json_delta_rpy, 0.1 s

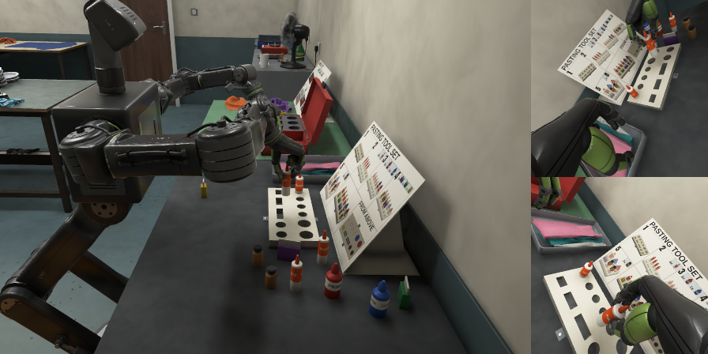R 464 16 166, 3 1 -100, 88 48 4, 18, tips 15 32 124, 23 66 125, 6 64 125, -10 43 56, -22 42 51. L 411 310 174, 1 0 -100, -78 63 -1, 43, tips 15 -17 124, 23 -76 126, 7 -76 126, -10 -40 66, -21 -39 60. Base. Camera 377 -928 620, 3 90 -44, 100 -2 2

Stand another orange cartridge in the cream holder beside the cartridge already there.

{"right": {"position": {"x": 8.7, "y": 13.4, "z": -1.3}, "rotation": {"roll": 0.2, "pitch": -0.3, "yaw": -1.3}, "grip": 0.02}, "left": {"grip": 0.46}}
